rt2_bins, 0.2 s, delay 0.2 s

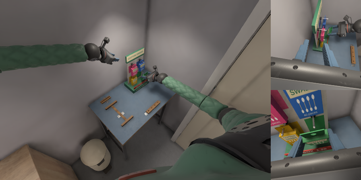R 875 -439 917, 84 30 -44, 34 -94 0, 57. L 827 -178 1208, 44 -65 -61, -89 -37 -25, 36. Base. Head -23 49. Camera 137 -35 1693, 60 -25 -76, -39 -92 0

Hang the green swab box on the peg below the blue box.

0 134 130 121 123 142 127 128 128 128 128 128 128 128 171 128 128 128 128 128
